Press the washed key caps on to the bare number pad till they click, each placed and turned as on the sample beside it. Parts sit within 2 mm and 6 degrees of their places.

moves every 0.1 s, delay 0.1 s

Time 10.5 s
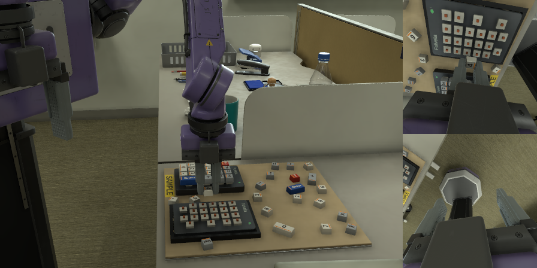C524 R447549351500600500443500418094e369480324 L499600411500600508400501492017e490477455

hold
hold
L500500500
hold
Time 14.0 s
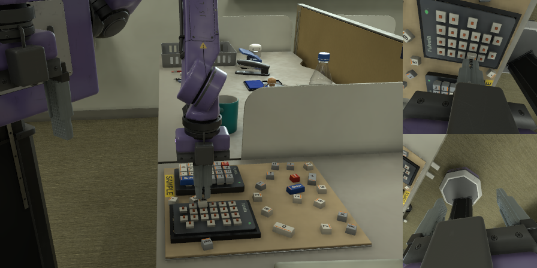C524 R447549351500600500443500418094e369480324 L499603412500600500400500491004e490477457

hold
L500502500
L500505500
L500507501
L500507500
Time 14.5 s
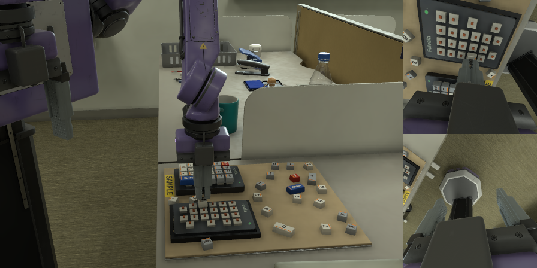C524 R447549351500600500443500418094e369480324 L499603412500600500400500491004e490477456

L500509500
L500510500
L500510500
hold
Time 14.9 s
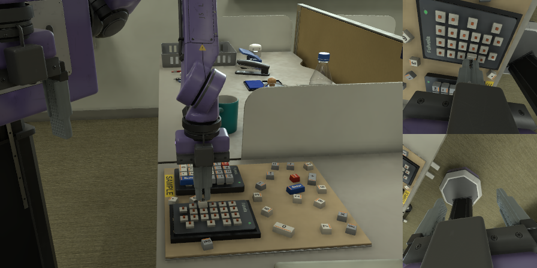C524 R447549352500600500443500418094e369480324 L499604412501600499400501491004e490478456

hold
L500501501
L501493502500501501500
L510490507500507501500
L521489513499516500522
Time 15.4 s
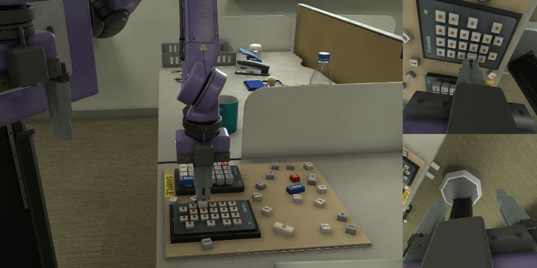C524 R447549351500600500443500418094e369480324 L499602412500600499400500492004e491477458

L536493522498528500500
L548497529498537500500
L557501534498543501500e534530568
L561503537498546501500
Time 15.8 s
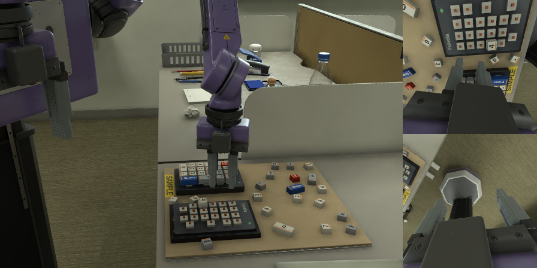C524 R447549351500600500443500418094e369480324 L513600420499600497404500529026e500482475

L561506538498547501500
L561508538498547501500
L558510537498546501500
L555511534499542501500
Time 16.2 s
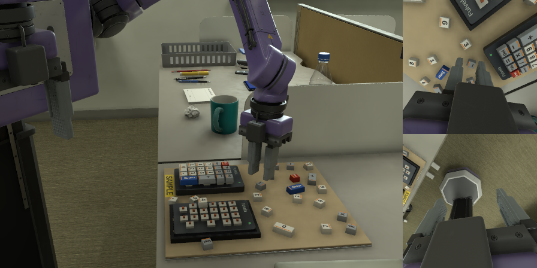C524 R447549352500600500443500418094e369480324 L534603433495600496433500574026e508496494

L545509528499535501500
L534507520499526500500
L520503512500516500500
hold
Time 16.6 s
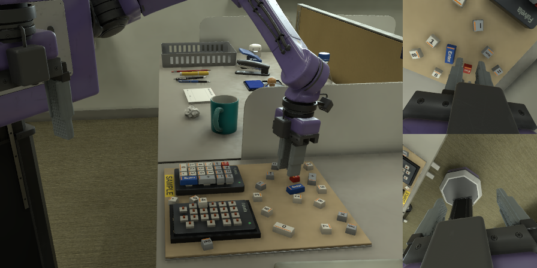C524 R447549352500600500443500418094e369480324 L547606441492600497462500593026e510504499

hold
hold
hold
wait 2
L499500499
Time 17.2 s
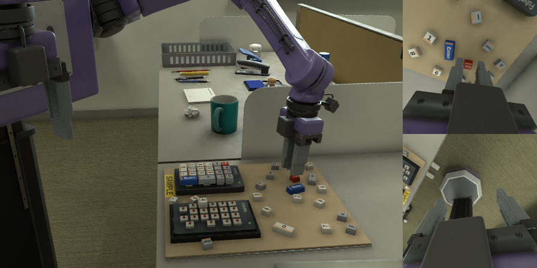C524 R447549351500600500443500418094e369480324 L548606441492600498464499593026e510504498

hold
hold
hold
L501509500499501500500
L503517500
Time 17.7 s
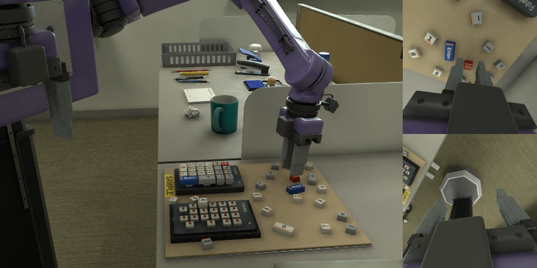C524 R447549351500600500443500418094e369480324 L547606441493600498464500593026e510504498

L503520500
L502516500500501500500
hold
L500503500500501499488
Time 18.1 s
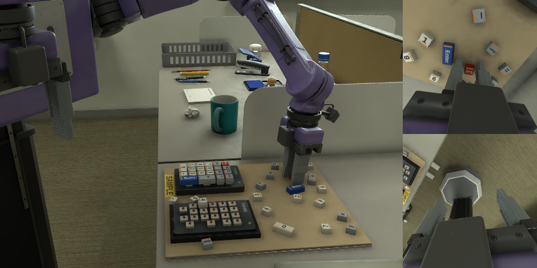C524 R447549351500600500443500418094e369480324 L548612441492600497465500594026e511507496

hold
hold
hold
L500499500
L500490500e498497505
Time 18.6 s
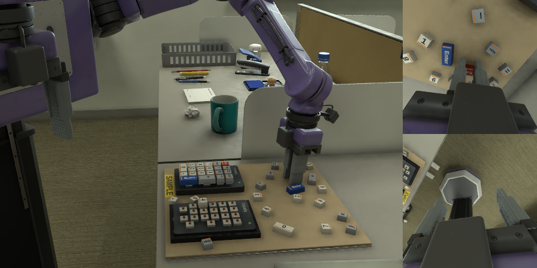C524 R447549351500600500443500418094e369480324 L548611441493600497466500594017e511507496

L498478498e496492508
L491470492500502500500
L479470483500504500500
L465478471500507500500
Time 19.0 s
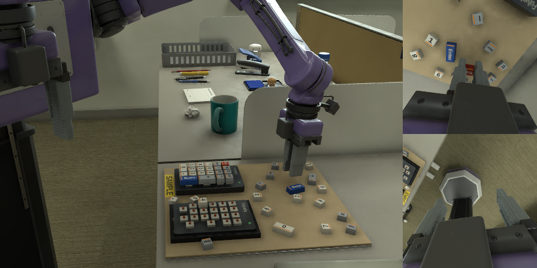C524 R447549352500600500443500418094e369480324 L546604439493600497467501595017e510503499

L453486461500509500500
L446493454500511501500e500486474
L443497452500511501500e501489468
L444500453500511501500e501492464
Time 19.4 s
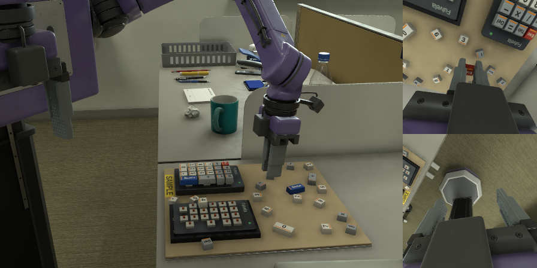C524 R447549351500600500443500418094e369480324 L529600425493600498478500598017e509498491

L447501457500510500500e499492463
L456501464500509500500
L467501473500507500500
L480501484
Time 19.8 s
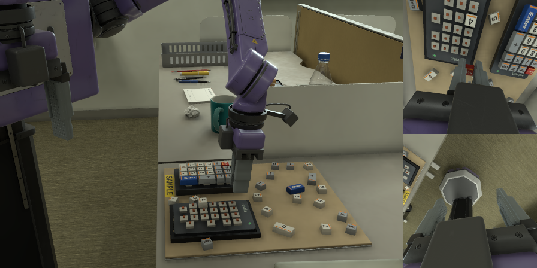C524 R447549351500600500443500418094e369480324 L513600412493600499489500599017e508495480

hold
hold
hold
hold
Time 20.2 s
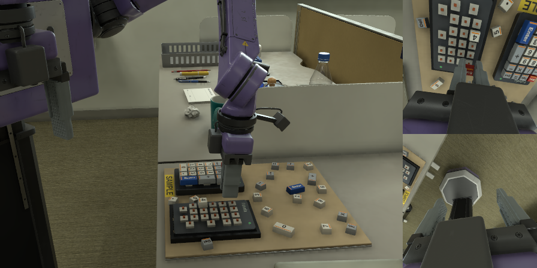C524 R447549352500600500443500418094e369480324 L511600411493600499490500600017e508495478

hold
L501505500
L501509500500500501500
L501512500
L501511500
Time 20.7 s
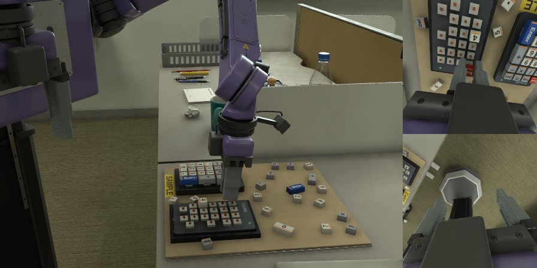C524 R447549351500600500443500418094e369480324 L511603410492600499490500600017e509497477

L500508500
L500506500
hold
L500501500500500500505
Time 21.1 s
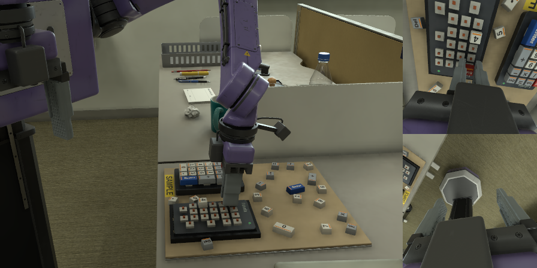C524 R447549351500600500443500418094e369480324 L511605410492600499490500600017e509498476

hold
L500500500
hold
L500499500500500499500
L500495500500500495500
L500491500501500492500
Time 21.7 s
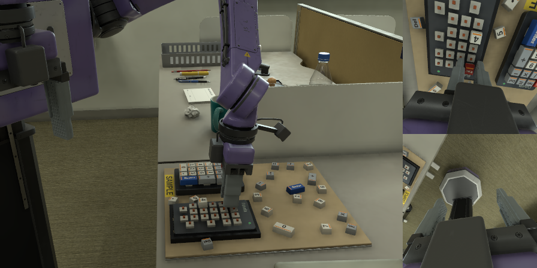C524 R447549351500600500443500418094e369480324 L511605410492600499490500600022e509497476

L500491501501500492500
hold
hold
hold
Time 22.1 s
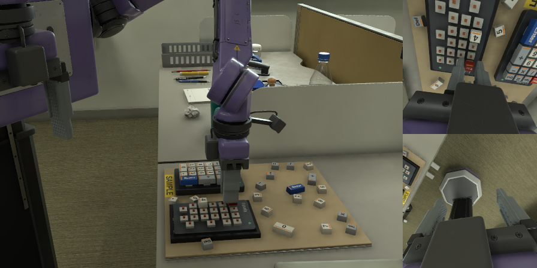C524 R447549351500600500443500418094e369480324 L511603411500600500490500600022e507493474

L500500500
hold
L500499499500500500485
hold
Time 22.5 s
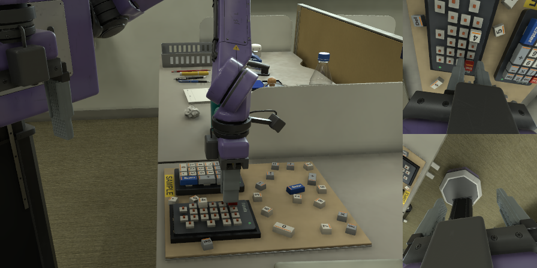C524 R447549351500600500443500418094e369480324 L511603411500600500490500600022e507493474

L500500500
hold
L500502500
L500504500
